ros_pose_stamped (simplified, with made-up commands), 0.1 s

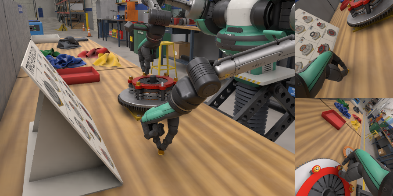R 446 -82 126, -1 1 -100, -1 -100 -1, 10, tips 15 29 125, 15 64 126, 6 44 75, -10 40 66, -22 39 59. L 558 311 23, 1 0 -100, -52 86 -1, 0, tips 16 -41 123, 17 -54 123, 7 -45 62, -10 -43 56, -22 -42 51. Base. Camera 796 820 342, -35 -88 -32, -93 37 -1
right_pose: {position: {x: 0.4464, y: -0.0820, z: 0.1262}, orientation: {x: -1.000, y: 0.004, z: 0.005, w: 0.003}}
right_gripper: {position: 0.0095}
right_thumb: {thumb_x: 0.0152, thumb_y: 0.0295, thumb_z: 0.1246}
right_index: {index_x: 0.0152, index_y: 0.0644, index_z: 0.1257}
right_middle: {middle_x: 0.0061, middle_y: 0.0436, middle_z: 0.0746}
right_ring: {ring_x: -0.0100, ring_y: 0.0404, ring_z: 0.0661}
right_little: {little_x: -0.0217, little_y: 0.0395, little_z: 0.0594}
left_pose: {position: {x: 0.5577, y: 0.3106, z: 0.0230}, orientation: {x: -0.268, y: 0.963, z: -0.002, w: 0.006}}
left_gripper: {position: 0.0000}
left_thumb: {thumb_x: 0.0158, thumb_y: -0.0414, thumb_z: 0.1225}
left_index: {index_x: 0.0166, index_y: -0.0538, index_z: 0.1234}
left_middle: {middle_x: 0.0069, middle_y: -0.0454, middle_z: 0.0624}
left_ring: {ring_x: -0.0100, ring_y: -0.0426, ring_z: 0.0563}
left_little: {little_x: -0.0219, little_y: -0.0419, little_z: 0.0512}
base: {forward: 0.0000, left: 0.0000, turn_left: 0.000}

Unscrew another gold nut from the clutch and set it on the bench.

right_pose: {position: {x: 0.4473, y: -0.0813, z: 0.1208}, orientation: {x: -1.000, y: 0.003, z: 0.006, w: 0.002}}
right_thumb: {thumb_x: 0.0150, thumb_y: 0.0296, thumb_z: 0.1248}
right_index: {index_x: 0.0149, index_y: 0.0643, index_z: 0.1257}
right_middle: {middle_x: 0.0060, middle_y: 0.0435, middle_z: 0.0750}
right_ring: {ring_x: -0.0101, ring_y: 0.0398, ring_z: 0.0665}
right_little: {little_x: -0.0214, little_y: 0.0390, little_z: 0.0601}
left_pose: {position: {x: 0.5571, y: 0.3111, z: 0.0147}, orientation: {x: -0.268, y: 0.964, z: -0.001, w: 0.003}}
left_thumb: {thumb_x: 0.0161, thumb_y: -0.0486, thumb_z: 0.1200}
left_index: {index_x: 0.0176, index_y: -0.0465, index_z: 0.1205}
left_ring: {ring_x: -0.0101, ring_y: -0.0427, ring_z: 0.0560}
left_little: {little_x: -0.0214, little_y: -0.0417, little_z: 0.0515}
base: {forward: 0.0001, left: 0.0000, turn_left: 0.000}
